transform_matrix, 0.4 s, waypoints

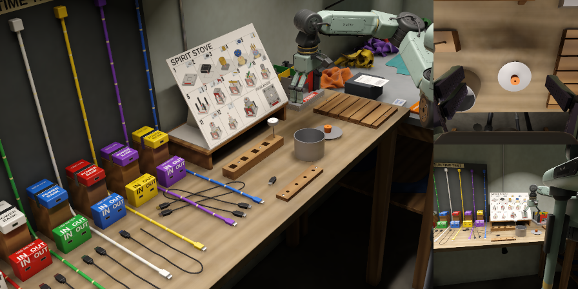R 633 120 1002, 0 -1 -100, 17 -99 1, 113. Base. Camera -417 1284 1703, 70 -52 -49, -63 -78 -8
matrix: 0.986 0.166 0.004 0.633 0.166 -0.986 -0.007 0.120 0.003 0.007 -1.000 1.002; gripper: 0.113
base: 0.000 0.000 0.000

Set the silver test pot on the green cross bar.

matrix: 0.985 0.174 -0.005 0.526 0.174 -0.985 0.003 0.227 -0.004 -0.004 -1.000 0.958; gripper: 0.120
